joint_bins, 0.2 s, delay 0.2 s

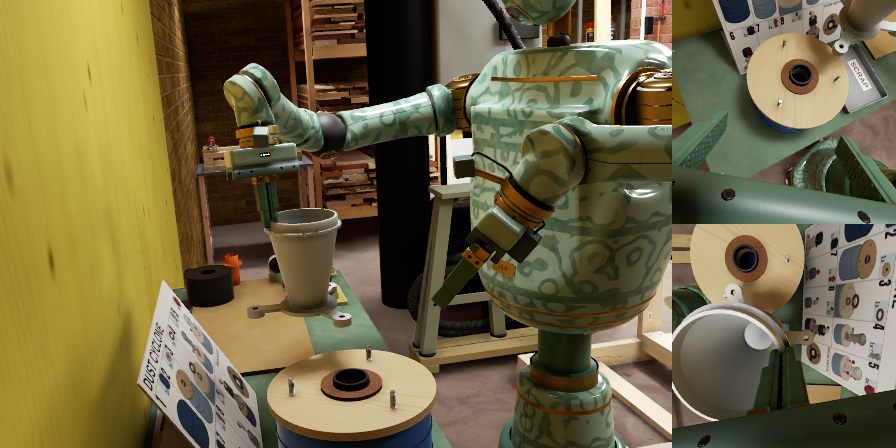R joints 81 21 -59 76 128 -133 11, 533 -113 1194, 0 16 -99, 100 -2 0, 1. L joints 85 77 -88 135 96 -60 25, 391 213 1153, 38 -47 -80, -78 -62 -1, 110. Torso joints 462. Base. Camera 849 877 1436, -39 -89 -24, -91 41 -6

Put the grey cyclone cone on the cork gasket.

130 110 121 125 121 137 139 0 128 128 128 128 128 128 128 255 128 128 128 128
